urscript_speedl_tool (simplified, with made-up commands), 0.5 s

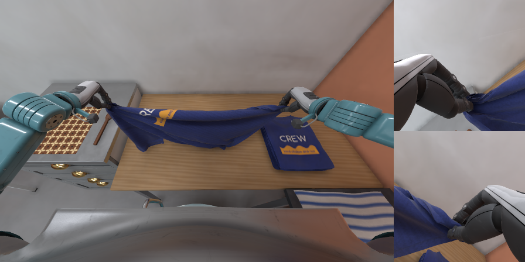R 335 365 371, 0 92 40, 0 -40 92, 1, tips 15 37 125, 21 52 126, 2 53 126. L -340 346 381, 0 90 43, 0 43 -90, 0, tips 15 -30 125, 21 -44 123, 5 -45 125. Base. Head 0 55. Camera 1484, 0 82 57, 100 0 0

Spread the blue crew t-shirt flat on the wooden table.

right: speedl(in_tool([-0.026, 0.008, -0.015, -0.02, 0.00, 0.00]), a=5)
right: rq_move(255)
right: set_thumb([0.000, 0.000, 0.000])
right: set_index([0.000, 0.000, 0.000])
right: set_middle([0.000, 0.000, 0.000])
left: speedl(in_tool([0.000, 0.012, 0.004, -0.02, 0.01, 0.02]), a=5)
left: rq_move(255)
left: set_thumb([0.000, 0.000, 0.000])
left: set_index([0.000, 0.000, 0.000])
left: set_middle([0.000, 0.000, 0.000])
set_base([0.000, 0.000, 0.000])
set_head([0.00, 0.00])
